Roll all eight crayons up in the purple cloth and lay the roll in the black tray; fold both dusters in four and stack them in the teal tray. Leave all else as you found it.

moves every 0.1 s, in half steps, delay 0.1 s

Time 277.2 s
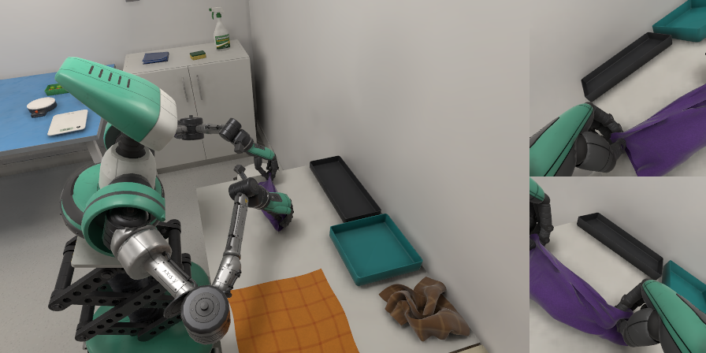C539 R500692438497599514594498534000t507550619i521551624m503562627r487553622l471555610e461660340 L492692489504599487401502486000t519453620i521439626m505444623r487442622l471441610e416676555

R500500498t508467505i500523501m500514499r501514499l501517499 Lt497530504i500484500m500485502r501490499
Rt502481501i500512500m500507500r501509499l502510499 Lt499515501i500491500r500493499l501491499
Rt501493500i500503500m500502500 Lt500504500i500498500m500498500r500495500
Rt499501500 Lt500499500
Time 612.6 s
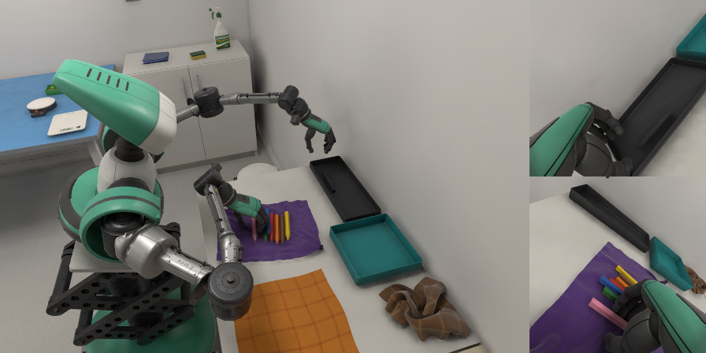C539 R479695436500600500600500508032t515524624i521570625m504571626r488571622l473572609e473657351 L539669498500600500400500504036t515479624i521428625m504428625r487427622l472425610e441639538

R504502499i500494500m500494499r500495500l500495500
R506504499t500504500i500494500m500495500r500495500l500495500
R508504500500500500500t500504500r500495500l500496500
R508504500t500501500i500498500m500502501r500495500l500495500
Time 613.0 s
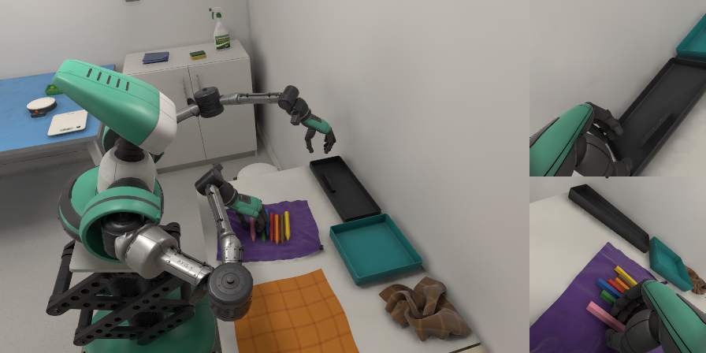C539 R480695436500600500600500508018t515529624i521563626m504560624r488564622l472566609e473657351 L539669498500600500400500504036t515479624i521428625m504428625r487427622l472425610e441639538

R508504500t500505499i500496499m500501501r500493500l500493500
Rt501510497i500494498m500499500r500494500l500493500
Rt501512497i500493498l500496500
Rt500506498i500497499m500501500l500498500 L500500500
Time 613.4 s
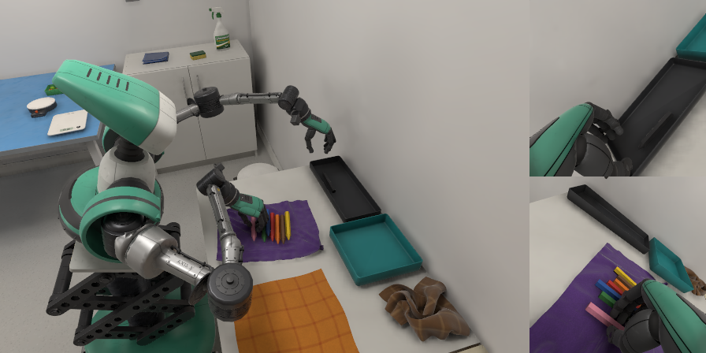C539 R481695436501600500600499508009t516534623i521559625m504557624r488557622l472558609e472657350 L539669498500600500400500504036t515479624i521428625m504428625r487427622l472425610e441639538

Rt500503499m500501501r500499500
Rl500499500
Rt500504499r500499500
hold
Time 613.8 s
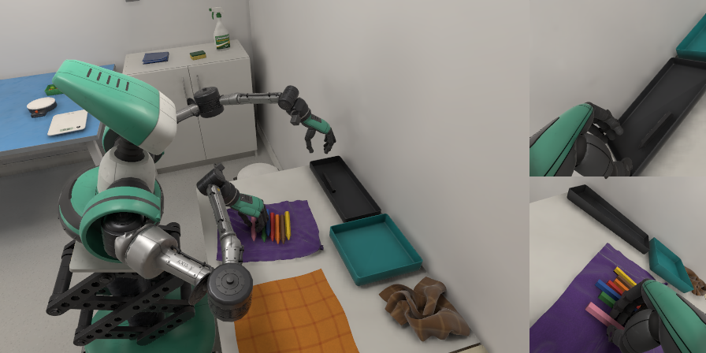C539 R481695436501600500600499508009t515534623i521558625m504557624r488556622l472557609e472657350 L539669498500600500400500504036t515479624i521428625m504428625r487427622l472425610e441639538

hold
R498500500
R494494499
R496488499r500499500e500488500
R502482500l500499500
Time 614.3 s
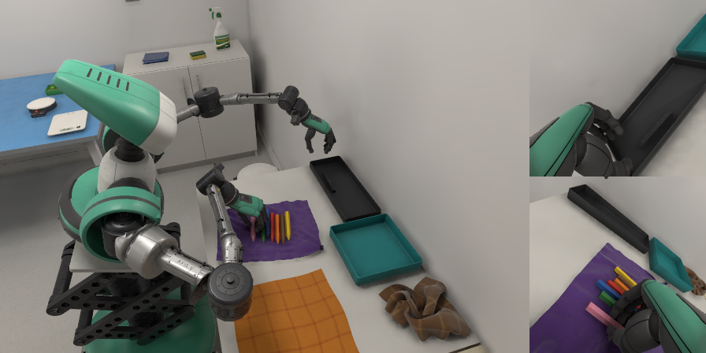C539 R480695436500600500600500508009t515535623i521558625m504558625r488555622l472557609e473657351 L539669498500600500400500504036t515479624i521428625m504428625r487427622l472425610e441639538

R502478499
R502478499
R504478501
R504482501
